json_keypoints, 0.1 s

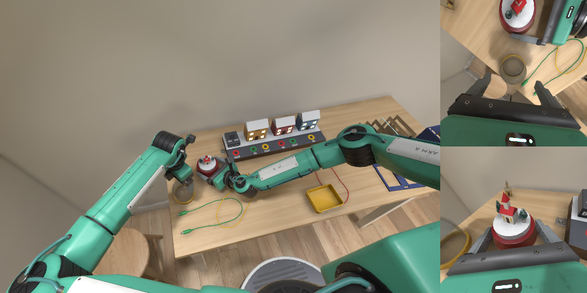R 615 256 21, 78 50 -38, 54 -84 0, 96. L 526 372 121, 1 0 -100, -84 -55 -1, 98. Base. Camera 135 318 817, 58 -14 -81, -25 -97 -1
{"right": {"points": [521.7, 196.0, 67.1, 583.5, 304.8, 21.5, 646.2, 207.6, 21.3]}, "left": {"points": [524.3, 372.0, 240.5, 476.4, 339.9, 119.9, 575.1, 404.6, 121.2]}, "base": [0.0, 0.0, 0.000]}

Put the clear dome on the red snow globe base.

{"right": {"points": [521.6, 196.1, 67.2, 586.1, 300.7, 21.3, 643.6, 211.7, 21.6]}, "left": {"points": [524.0, 373.1, 235.3, 477.1, 339.2, 114.7, 573.5, 407.3, 115.9]}, "base": [0.0, -0.1, 0.000]}
